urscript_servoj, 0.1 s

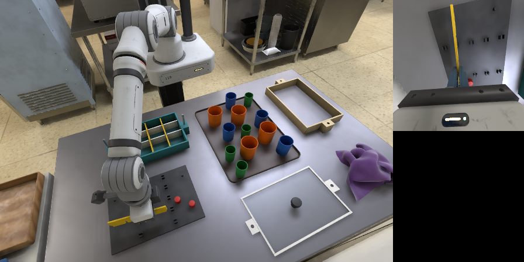R joints 20 67 49 0 64 75, 749 -257 73, 1 -1 -100, -100 10 -1, 3. Torso joints 493. Base. Camera 990 -162 649, -62 17 -76, 35 93 -7
servoj([0.3567, 1.1701, 0.8536, -0.0026, 1.1088, 1.3107])
rq_move(248)
set_torso([0.493])
set_base([0.000, 0.000, 0.0000])

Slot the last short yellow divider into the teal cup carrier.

servoj([0.3888, 1.0028, 1.1468, 0.0011, 0.9883, 1.5495])
rq_move(255)
